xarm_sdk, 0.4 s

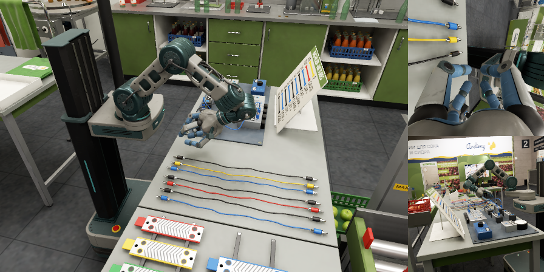R 353 -173 944, -82 4 -57, -37 73 58, 35, tips 0 -27 157, 27 0 157, 0 27 157, -27 0 157. Base. Camera 572 -1043 1584, -14 80 -59, 99 17 -1
arm.set_servo_cartesian([353.1, -173.0, 943.6, 134.7, -35.5, -122.7])
arm.set_gripper_position(184)
arm.move_thumb(0.0, -26.8, 157.3)
arm.move_index(26.7, 0.0, 157.0)
arm.move_middle(0.0, 26.9, 157.5)
arm.move_ring(-27.3, 0.0, 157.1)
base.move(0.0, 0.0, 0.0)

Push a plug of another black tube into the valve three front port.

arm.set_servo_cartesian([337.5, -202.6, 917.8, 134.7, -35.5, -122.7])
arm.set_gripper_position(185)
arm.move_thumb(0.0, -27.2, 156.9)
arm.move_index(26.0, 0.0, 157.1)
arm.move_middle(0.0, 27.2, 157.6)
arm.move_ring(-27.2, 0.0, 157.1)
base.move(0.1, 0.0, 0.0)
